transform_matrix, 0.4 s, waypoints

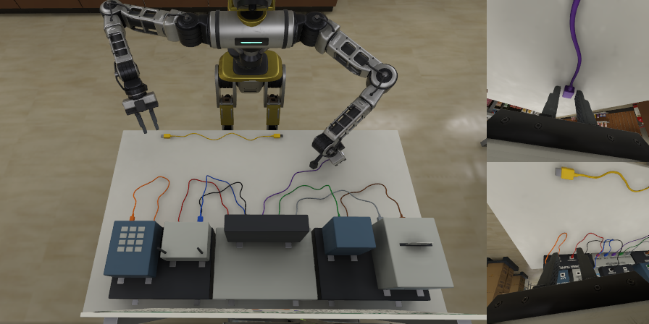R 359 -370 976, 56 20 -80, -35 94 0, 33. L 386 358 817, -24 52 -82, -91 -41 0, 29. Base. Camera 934 -17 1864, -44 -1 -90, 0 100 -1
right matrix: -0.751 -0.347 0.561 0.359 -0.281 0.938 0.203 -0.370 -0.597 -0.005 -0.802 0.976; gripper: 0.033
left matrix: 0.340 -0.910 -0.237 0.386 -0.746 -0.414 0.521 0.358 -0.572 0.000 -0.820 0.817; gripper: 0.029
base: 0.000 0.000 0.000

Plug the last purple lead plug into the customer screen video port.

right matrix: -0.752 -0.347 0.561 0.359 -0.281 0.938 0.204 -0.370 -0.597 -0.005 -0.802 0.975
left matrix: 0.330 -0.916 -0.230 0.387 -0.751 -0.402 0.524 0.357 -0.573 0.000 -0.820 0.823; gripper: 0.000
